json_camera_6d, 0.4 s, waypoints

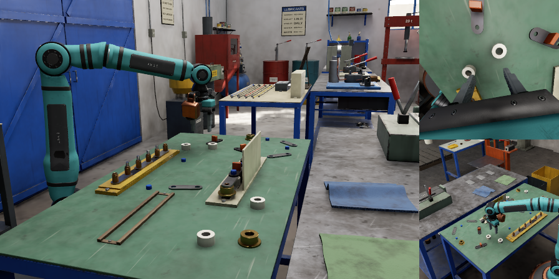R -35 -47 1609, 2 97 23, 93 7 -37, 62. Base. Camera 429, -2 -97 -24
{"arm": {"position": [-0.035, -0.047, 1.609], "rotation": [0.376, -0.222, 0.900, 0.927, 0.073, -0.369], "gripper": 0.062}, "base": [0.000, 0.000, 0.000]}

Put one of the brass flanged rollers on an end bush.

{"arm": {"position": [0.095, -0.060, 1.704], "rotation": [0.428, -0.217, 0.877, 0.903, 0.080, -0.421], "gripper": 0.062}, "base": [0.000, 0.000, 0.000]}
